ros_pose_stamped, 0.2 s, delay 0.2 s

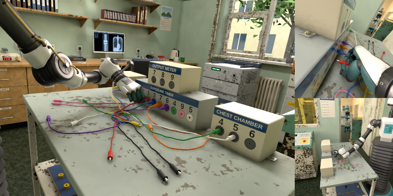R 401 -591 830, 10 -42 -90, -73 -65 22, 1, tips 17 35 106, 18 57 108, 6 46 62, -10 44 55, -22 42 50. Base. Camera -474 -660 1109, 96 5 -27, 7 -99 8
pose: {position: {x: 0.4010, y: -0.5908, z: 0.8299}, orientation: {x: 0.899, y: -0.378, z: 0.132, w: 0.179}}
gripper: {position: 0.0010}
thumb: {thumb_x: 0.0170, thumb_y: 0.0354, thumb_z: 0.1055}
index: {index_x: 0.0184, index_y: 0.0573, index_z: 0.1076}
middle: {middle_x: 0.0062, middle_y: 0.0455, middle_z: 0.0616}
ring: {ring_x: -0.0100, ring_y: 0.0436, ring_z: 0.0548}
little: {little_x: -0.0221, little_y: 0.0424, little_z: 0.0499}
base: {forward: 0.0000, left: 0.0000, turn_left: 0.000}

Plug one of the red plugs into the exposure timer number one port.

pose: {position: {x: 0.4038, y: -0.5968, z: 0.8308}, orientation: {x: 0.900, y: -0.374, z: 0.132, w: 0.178}}
gripper: {position: 0.0000}
thumb: {thumb_x: 0.0162, thumb_y: 0.0445, thumb_z: 0.1005}
index: {index_x: 0.0207, index_y: 0.0463, index_z: 0.1006}
middle: {middle_x: 0.0061, middle_y: 0.0453, middle_z: 0.0613}
ring: {ring_x: -0.0100, ring_y: 0.0437, ring_z: 0.0557}
little: {little_x: -0.0221, little_y: 0.0425, little_z: 0.0507}
base: {forward: -0.0002, left: 0.0000, turn_left: 0.000}
